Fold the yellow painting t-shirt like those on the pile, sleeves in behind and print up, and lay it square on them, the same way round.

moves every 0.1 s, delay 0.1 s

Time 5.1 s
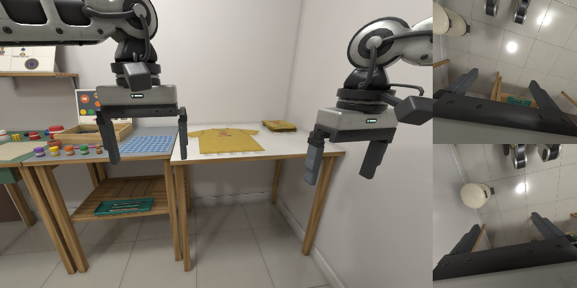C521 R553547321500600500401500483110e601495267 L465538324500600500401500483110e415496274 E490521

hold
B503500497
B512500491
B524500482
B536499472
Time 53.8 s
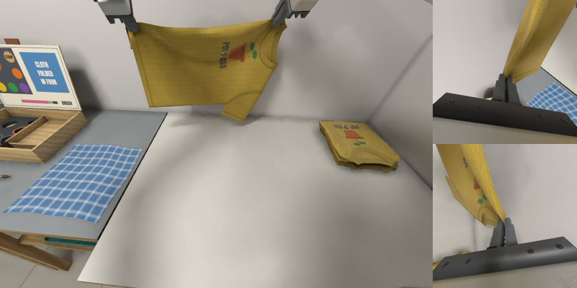C543 R536523397486571569484430569004e585510306 L444523378485571569515571431003e414501281 E488543

R501511494 L499511494
R502514492 L500514493
R503517490 L502518490499500500500
R503520488499500500500 L503521487
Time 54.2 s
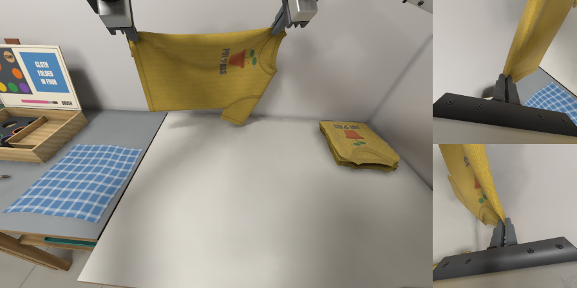C543 R537527395486571569484429569004e588512305 L444527376485571569515571431003e410502280 E488543

R503524485 L503524485499500500500e488502494
R504527483499500500500 L503527483
R504528481498500500500 L504527481498500500500
R504528481 L504528480
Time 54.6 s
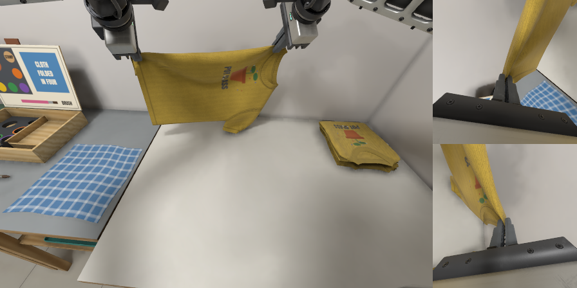C543 R538538388486572568484430570004e595517301 L445538368485572568515570430003e405503278 E488543

R504528481498500500500 L503528480498500500500
R505527480498500500500 L504527480498500499500
R505526479498500500500 L504526480498500499500
R505526479498500499500 L504526479497500500500
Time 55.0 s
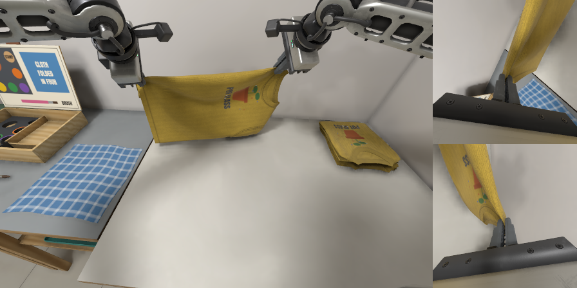C543 R540550379486574566484432572004e601521297 L447550360486574566515568428003e401506276 E488543

R505526478497500499500 L504526478497500500500
R505525478497501500500e511504488 L505525477497500499500
R505525477497501500500 L505525477497500499500
R505525477496500499500 L504525477497500500500
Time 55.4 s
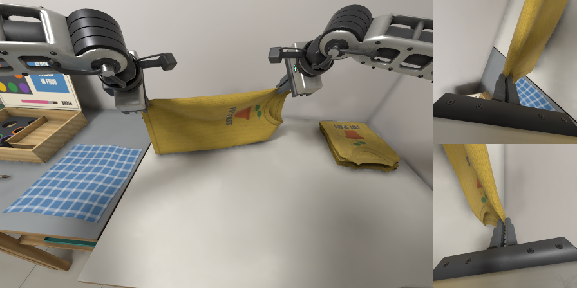C543 R542560371487576564484435574004e606525292 L449560351486576564516565426003e397509275 E488543

R505525477496500499500 L504525477496500500500e496504499
R505524477496500499500 L505525477496500499500e496504499
R505525476496500499500 L505524476496500499500e497506500
R505525476496500499500 L505525476495500499500e499508502
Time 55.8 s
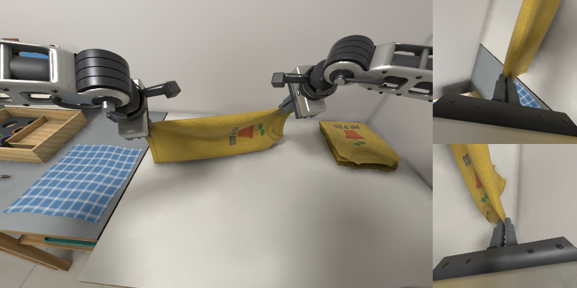C543 R544571361488579560483439577004e611528287 L451571341487579560516561423003e396511275 E488543

R506525476495500499500 L505525476495500499500
R506525476494500499500 L505525476495500499500
R505525477494500499500 L504525476494500499500
R505525477494500499500 L505525476493500499500
